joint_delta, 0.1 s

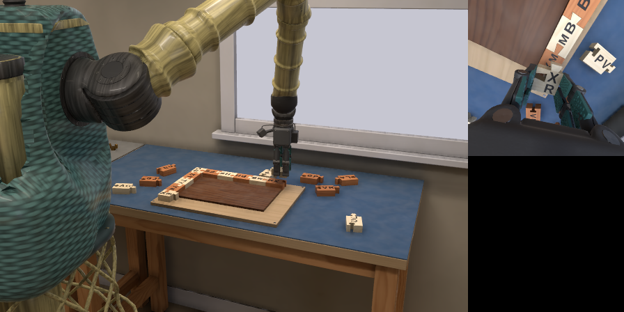R joints 127 30 6 100 -45 -32 103, 729 -413 83, 0 0 -100, 100 9 0, 43. Torso joints 718. Base. Camera -841 -752 678, 90 29 -33, 30 -95 -1

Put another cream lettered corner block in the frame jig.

R499505473493528512541490 B500500500
